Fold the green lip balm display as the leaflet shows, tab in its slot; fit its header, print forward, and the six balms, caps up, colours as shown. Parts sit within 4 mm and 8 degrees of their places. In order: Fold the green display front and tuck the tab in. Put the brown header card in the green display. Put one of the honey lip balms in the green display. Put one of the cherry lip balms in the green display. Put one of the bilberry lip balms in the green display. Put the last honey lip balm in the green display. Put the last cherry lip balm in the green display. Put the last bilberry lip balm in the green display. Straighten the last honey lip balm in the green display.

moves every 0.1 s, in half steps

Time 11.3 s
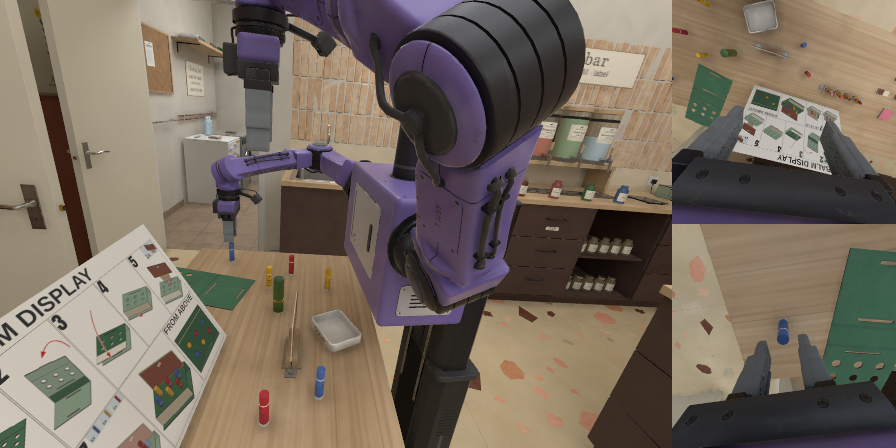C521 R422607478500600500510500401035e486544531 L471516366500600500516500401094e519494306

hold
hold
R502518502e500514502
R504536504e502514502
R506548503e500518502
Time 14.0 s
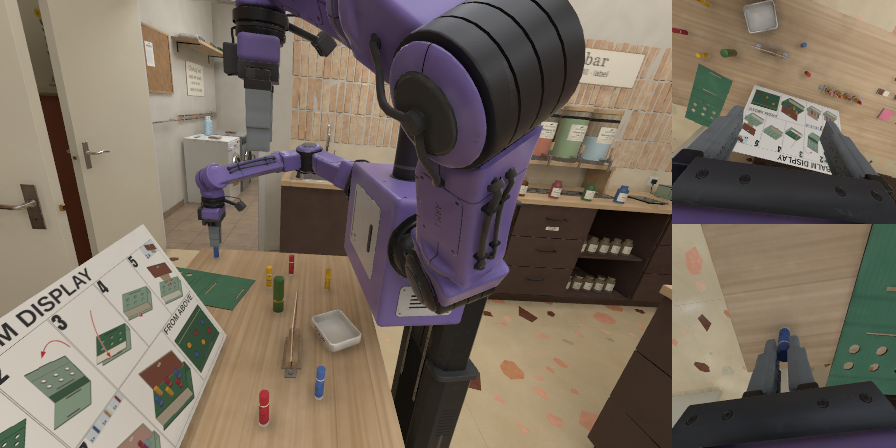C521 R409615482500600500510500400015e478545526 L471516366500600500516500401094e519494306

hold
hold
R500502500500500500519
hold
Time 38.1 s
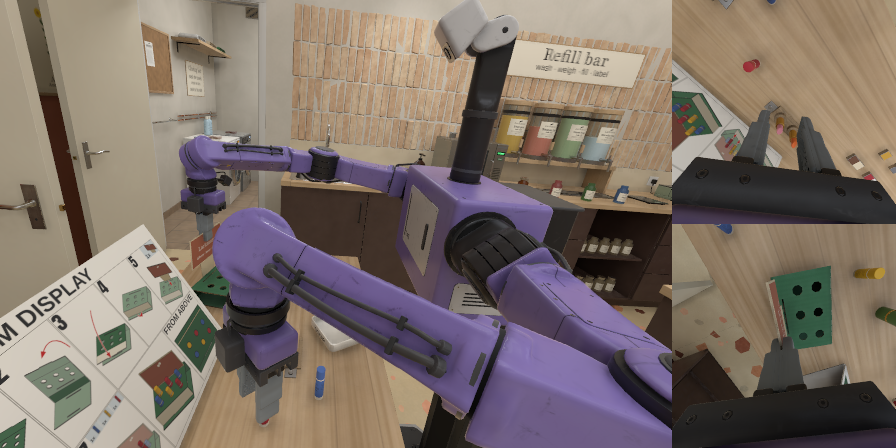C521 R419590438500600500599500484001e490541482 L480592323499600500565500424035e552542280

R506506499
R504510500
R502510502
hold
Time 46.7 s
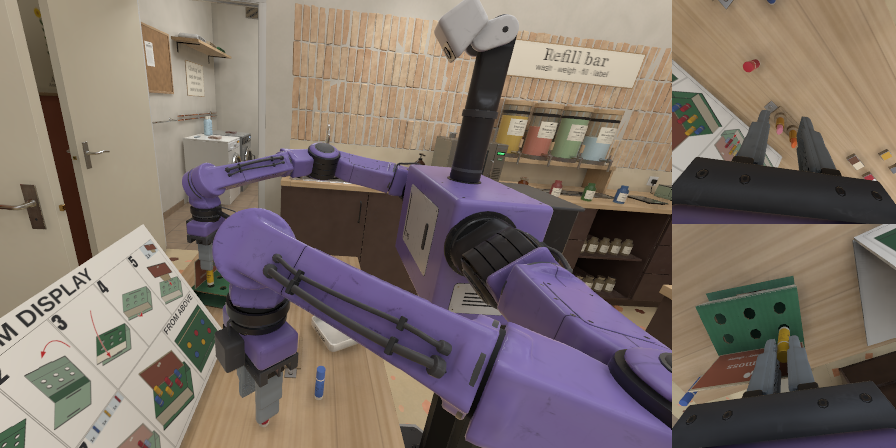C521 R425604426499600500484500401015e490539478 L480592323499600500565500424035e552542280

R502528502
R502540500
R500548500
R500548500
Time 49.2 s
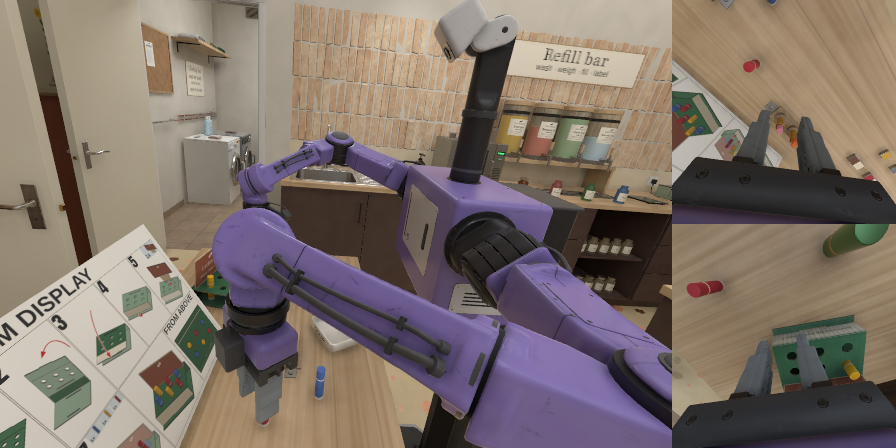C521 R452605448499600500484500401032e502532510 L480592323499600500565500424035e552542280

R607512586e578504604
R604512585e581510593
R593512574e578514580
R575508560e565518561
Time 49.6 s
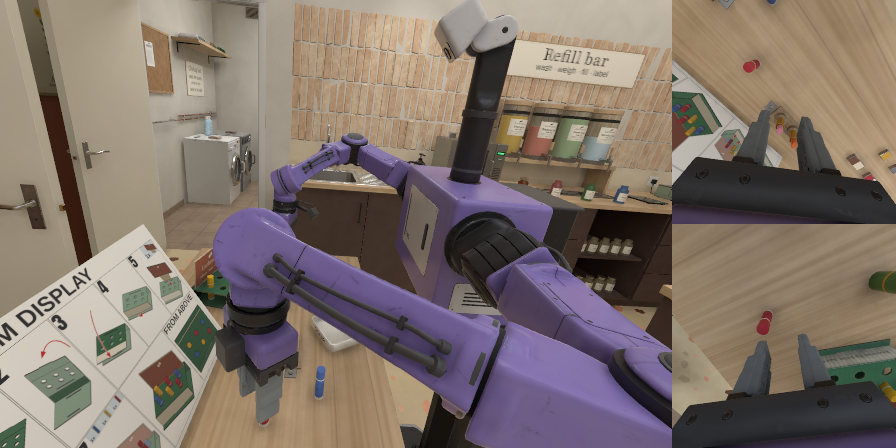C521 R468607462499600499484499401035e515534527 L480592323499600500565500424035e552542280

R547506537
hold
R507502505
hold
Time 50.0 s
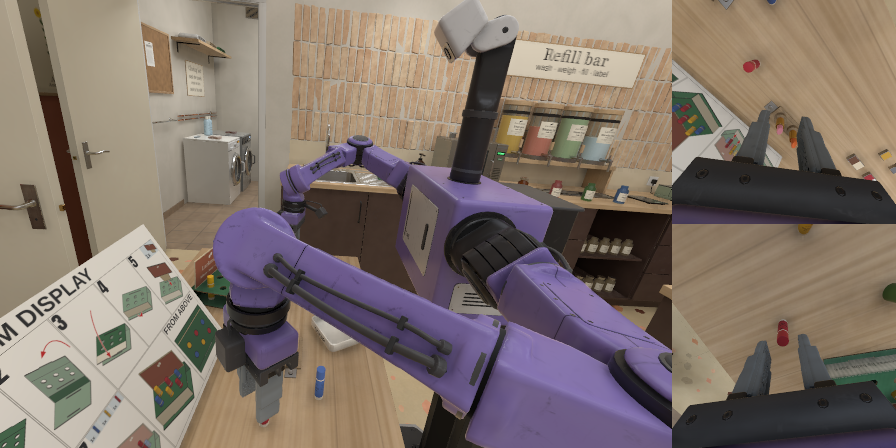C521 R472607465499600500484500401035e521535532 L480592323499600500565500424035e552542280

hold
hold
R502520504
R502538504
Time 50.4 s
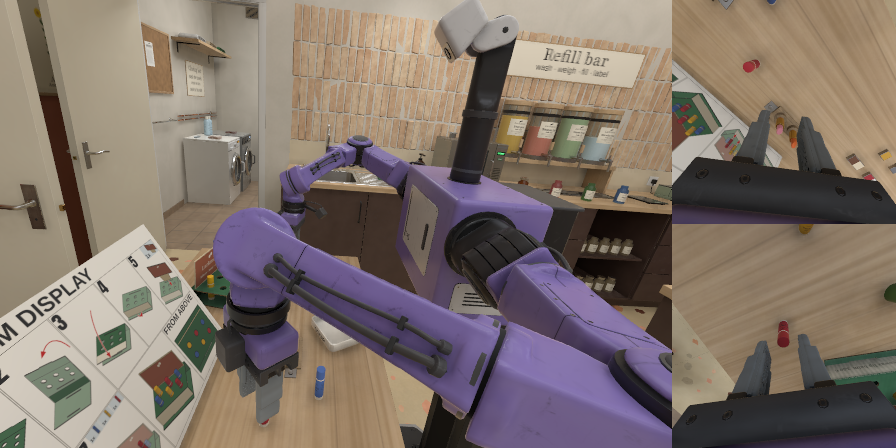C521 R473609465500600500484500401035e521535532 L480592323499600500565500424035e552542280

R502548504
R500540502500500500491
R500526500
R502514500
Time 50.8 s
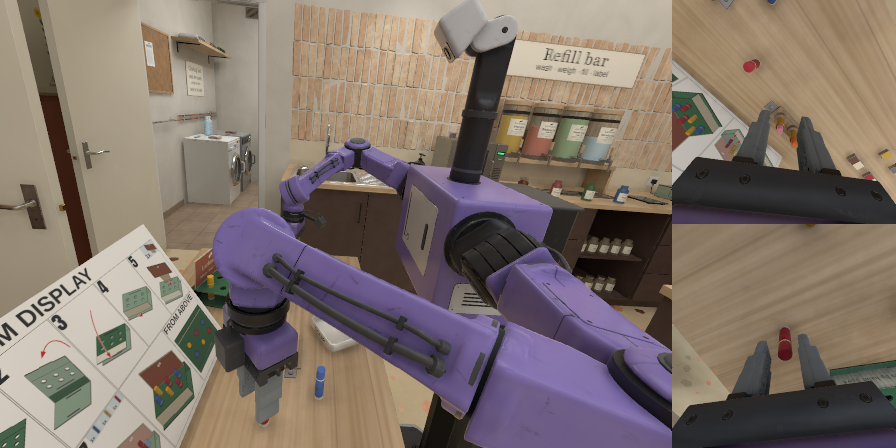C521 R473615466500600500484500401035e520538532 L480592323499600500565500424035e552542280

hold
hold
hold
R500500500500500500474
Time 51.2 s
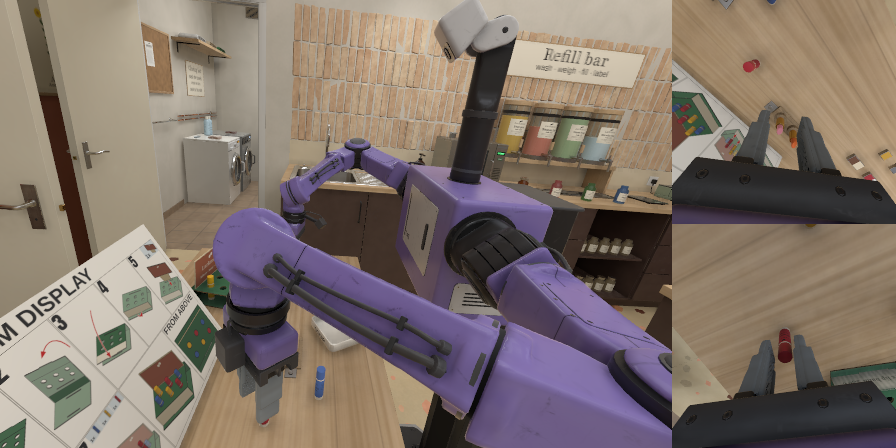C521 R473616466500600500484500401016e519538532 L480592323499600500565500424035e552542280

hold
hold
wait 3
R496464498
R489432495
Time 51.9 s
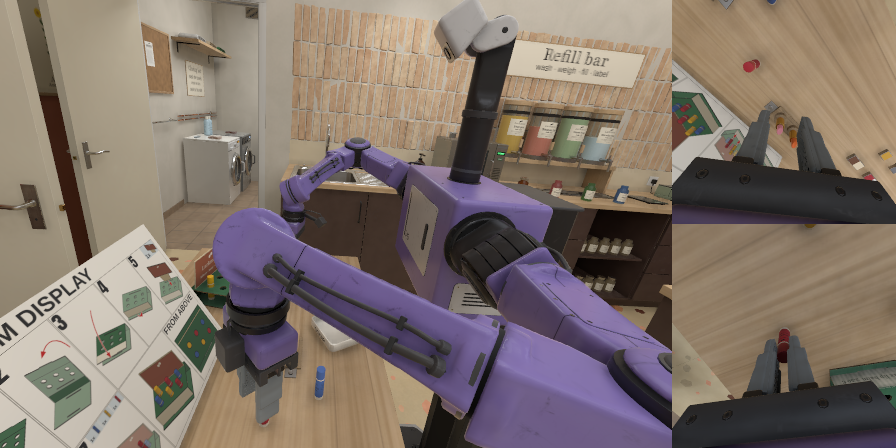C521 R472613466500600500484500401015e520537532 L479592323499600500565500424035e552542280

R465424480e484472480
R441442463
R415464445
R400478437
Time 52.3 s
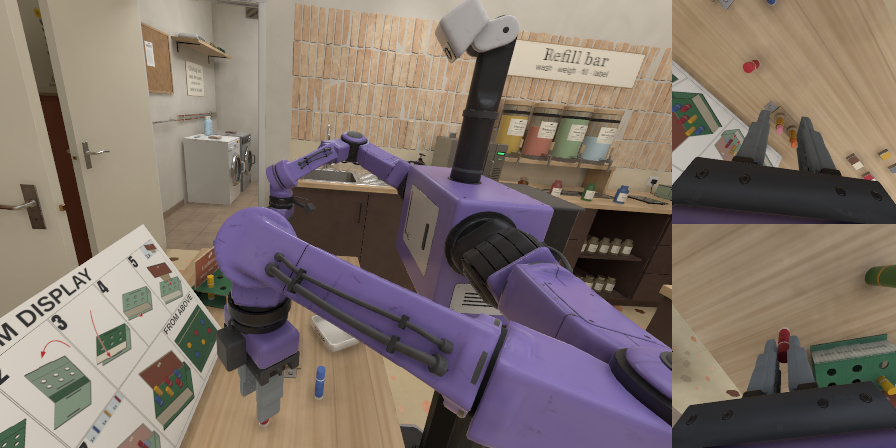C521 R462603459500600500484500401015e514532526 L480592323499600500565500424035e552542280

R394484434e425492412
R391486432e429502408
R391486432e434508403
R391488432e440510396
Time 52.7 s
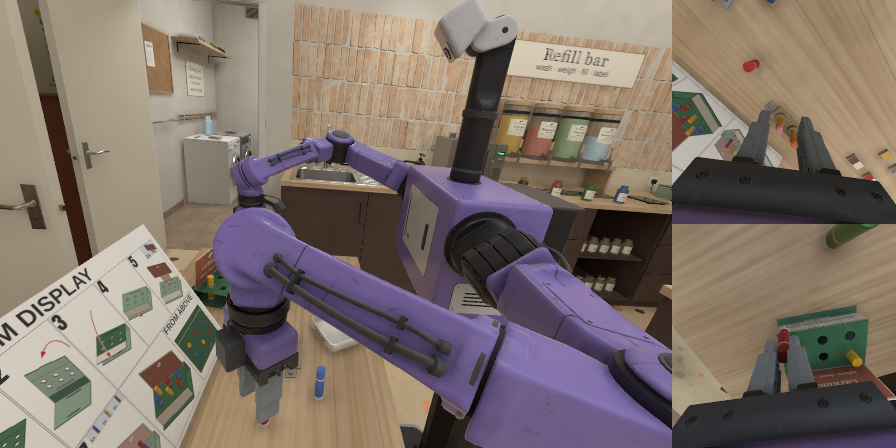C521 R444601448501600500484500401015e502531510 L480592323499600500565500424035e552542280

R392488434e445516392
R398494437e453522391
R426506454e468522417
R457520475e482522452
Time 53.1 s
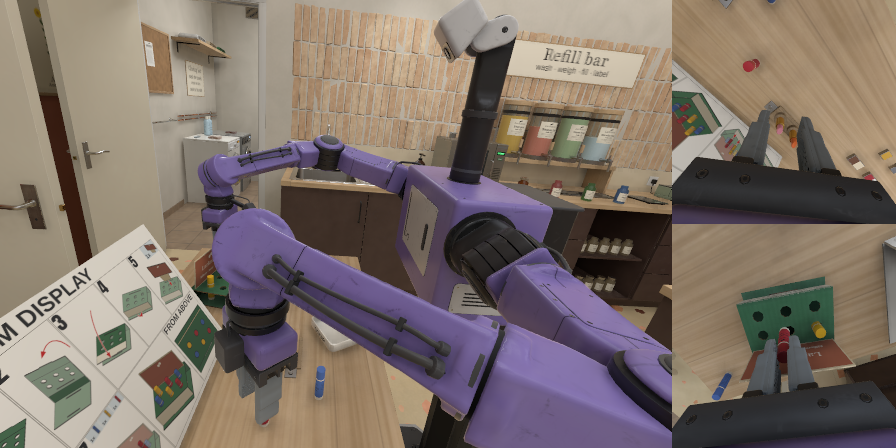C521 R428600438501600500484500401015e493534492 L479592323499600500565500424035e552542280

R483520492
R494514501
hold
hold
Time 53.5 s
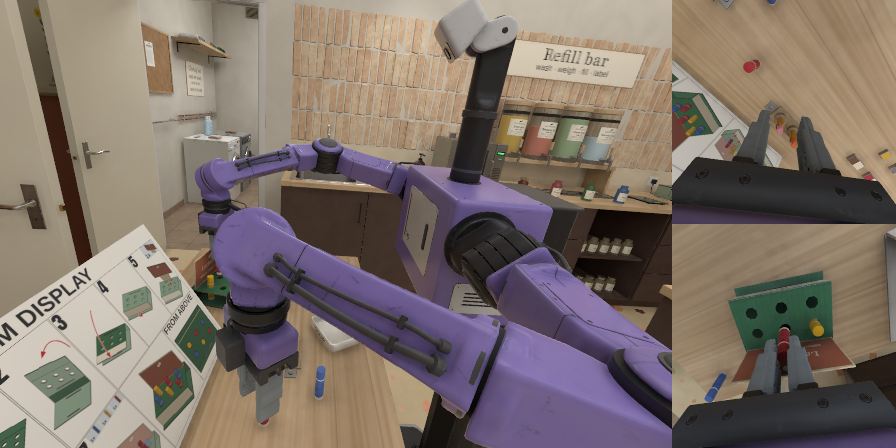C521 R427602438500600500484500401015e492536489 L480592323499600500565500424035e552542280

hold
R500506498
R500512496
R500520498
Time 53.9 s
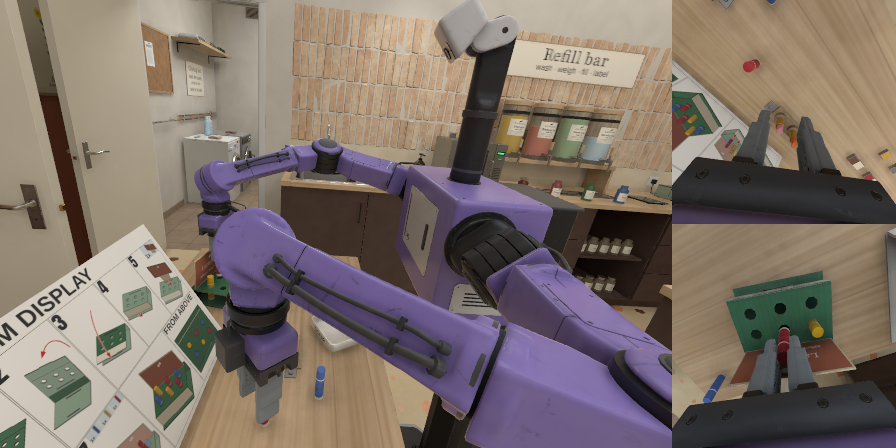C521 R427604437500600500484500401015e492537489 L480592323499600500565500424035e552542280

R500528498
R500538500
R500548500
R500548500
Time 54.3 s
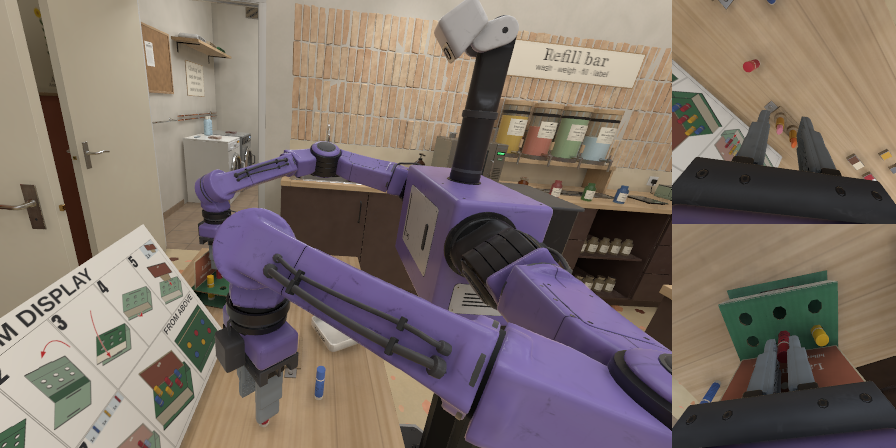C521 R427610437500600500484500401015e492539489 L480592323499600500565500424035e552542280

R500542500e498524502
R500528500
hold
hold
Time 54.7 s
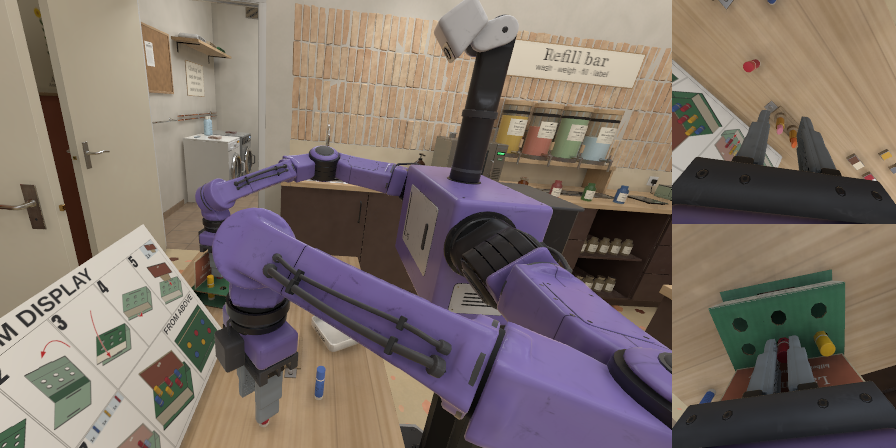C521 R427615437500600500484500401015e491542488 L480592323499600500565500424035e552542280

hold
R502502500500500500513
hold
R500500500
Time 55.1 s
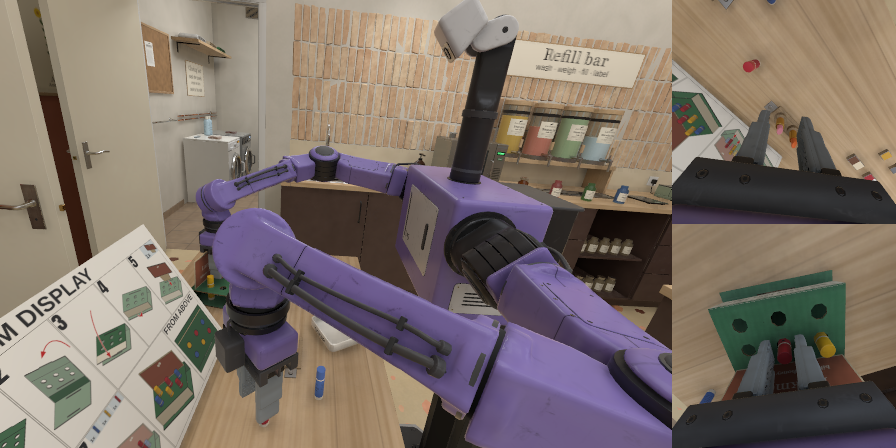C521 R427615437500600500484500401028e491542489 L480592323499600500565500424035e552542280

hold
R500492500
R500456500
R500414500
R500382500e510448503
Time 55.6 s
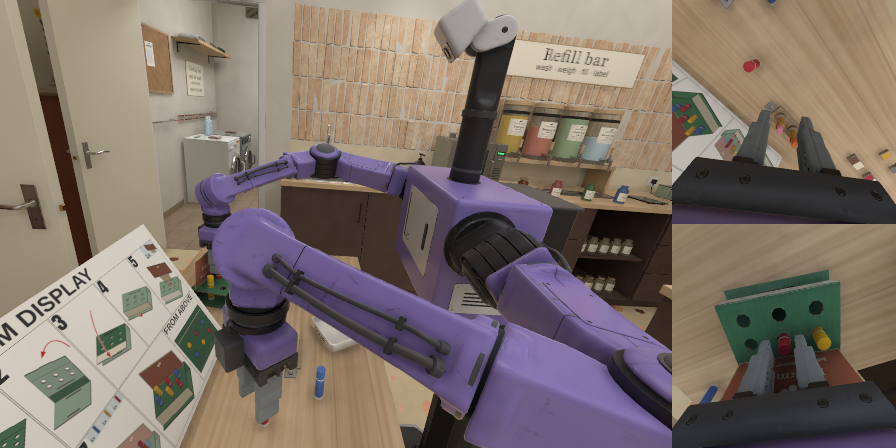C521 R427609437500600500484500401028e492539489 L479592323499600500565500424035e552542280

R502374502e512448503
R497386510500500502500e513454505
R491406523500500504503e511460507
R479442547503500506500e510478517
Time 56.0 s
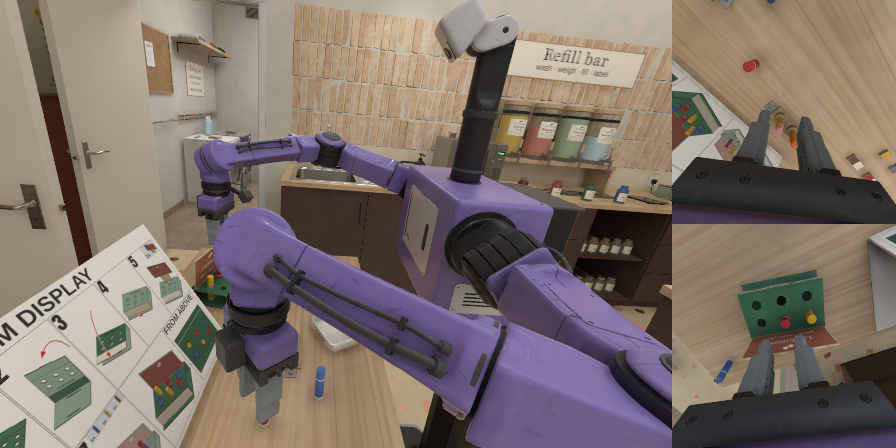C521 R426589438498600500484499401030e494531490 L480592323499600500565500424035e552542280

R470478570503500510503e510496533
R460514593504500514500e510512549
R452540610502500516500e511526559
R449554619502500518500e511534561
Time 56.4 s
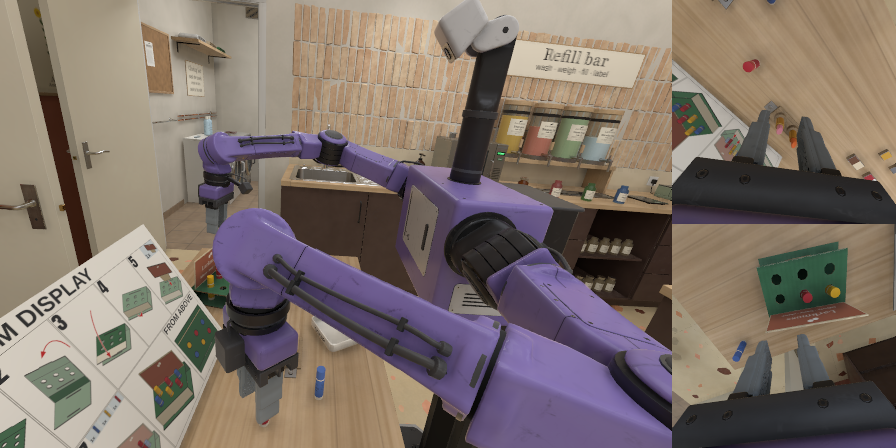C521 R420589452492600501484500401033e496532497 L480592323499600500565500424035e552542280

R448560621502500520500
R448560621504500520500
R449560617504500520500
R459562595504500516500
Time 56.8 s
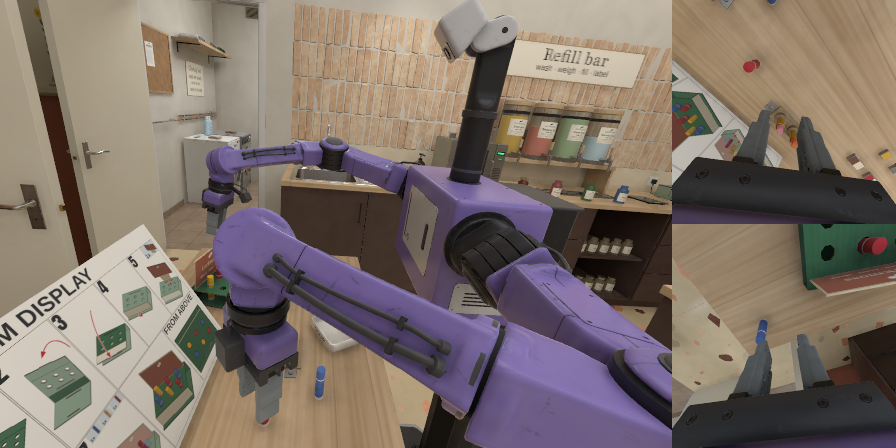C521 R411599473481598503484500401033e498537506 L480592323499600500565500424035e552542280

R472560568501500512500
R484544538
hold
hold
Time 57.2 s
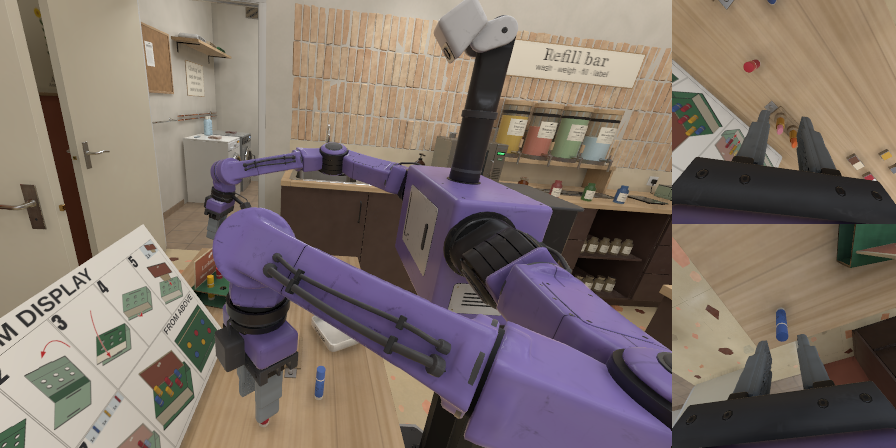C521 R408607482476597503484500401033e499541509 L479592323499600500565500424035e552542280

hold
hold
hold
R500520500e498512500
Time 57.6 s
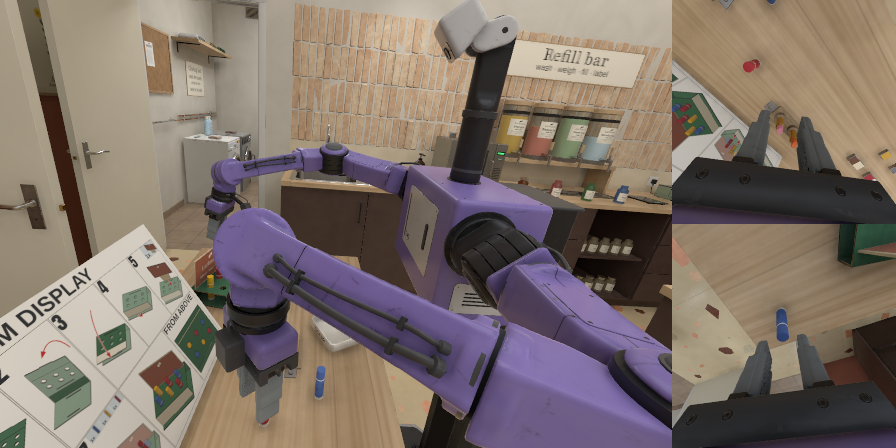C521 R408607482476597504484500401033e499541509 L480592323499600500565500424035e552542280

R500538500e500522502
R502548500e496528500
R500542502502500500493
R500528500
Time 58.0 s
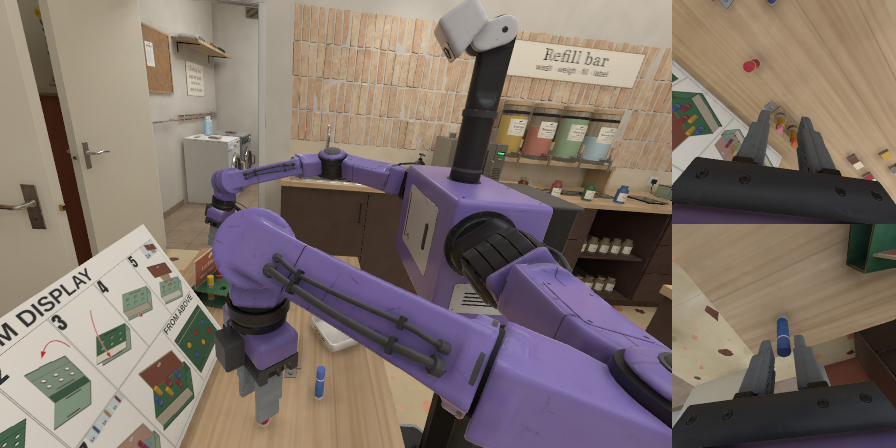C521 R408614482476597504484500401026e498545509 L479592323499600500565500424035e552542280

R500514500
hold
hold
R500500500500500500474
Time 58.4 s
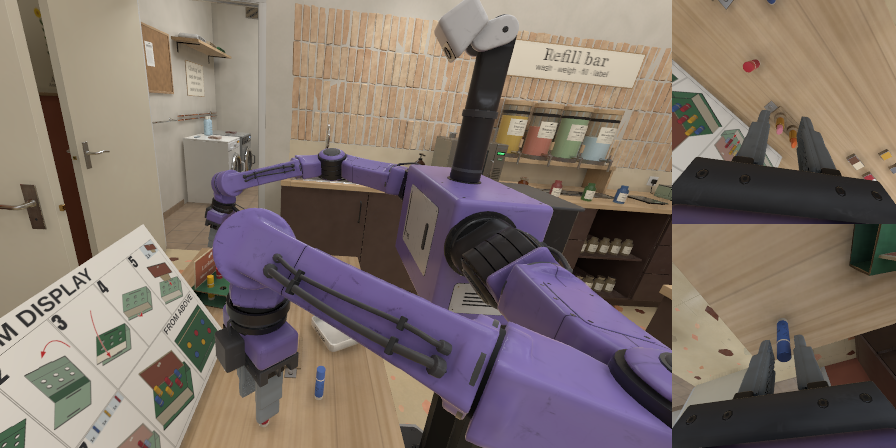C521 R408615482476597504484500401015e498546508 L480592323499600500565500424035e552542280

hold
hold
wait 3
R500460500
R502418500
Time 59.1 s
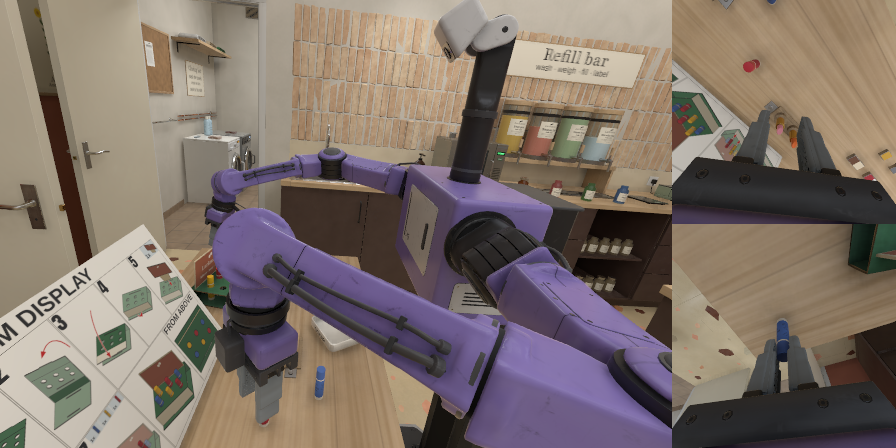C521 R407613482476597504484500401015e498545508 L479592323499600500565500424035e552542280

R504386498
R509382491e513452505
R517392476e512456503
R527406455e510458499
